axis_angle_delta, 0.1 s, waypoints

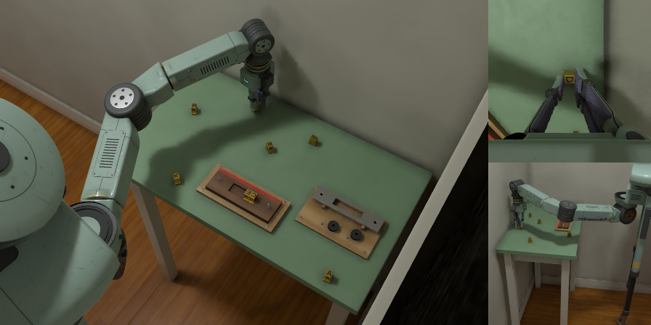R 849 104 38, 0 0 -100, 100 -2 0, 18. Base. Camera 104 -564 1195, 40 39 -83, 68 -73 -2

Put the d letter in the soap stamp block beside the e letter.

position: 0.0 0.0 0.1; rotation: 0.07 0.25 0.97 0.8; gripper: 1.2
base: 0.0 0.0 0.0
